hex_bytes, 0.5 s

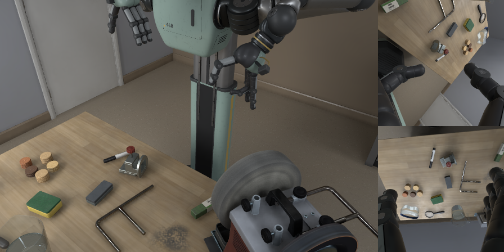R -194 324 963, 0 100 0, 79 0 -62, 126, tips 0 -75 145, 23 74 147, 0 74 147, -23 74 147. L 100 423 783, -60 79 -14, -78 -61 -13, 54, tips 0 43 142, 23 -102 130, 0 -29 131, -23 -102 130. Camera 831, 0 58 82, 100 0 0

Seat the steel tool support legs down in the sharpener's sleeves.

8018028008008007FF000800800800800800800800800800800800800881831BE462C7DE2ECC3980076679B800800800800830803800800800
